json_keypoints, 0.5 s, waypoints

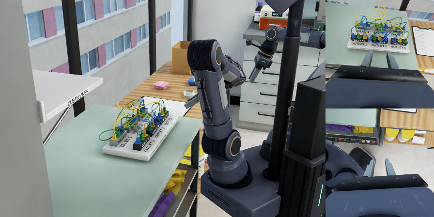R 331 -239 212, 26 26 -93, 71 -71 0, 30. L 320 136 187, 64 46 -61, 58 -81 0, 40. Base. Camera -786 1046 788, 75 -53 -40, -58 -82 -1
{"right": {"points": [299.7, -270.6, 323.0, 313.6, -221.0, 211.8, 349.2, -256.7, 211.7]}, "left": {"points": [243.6, 81.2, 260.9, 338.0, 112.0, 187.1, 302.9, 160.9, 187.1]}, "base": [0.0, 0.0, 0.000]}

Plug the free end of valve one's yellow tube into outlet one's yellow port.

{"done": true}
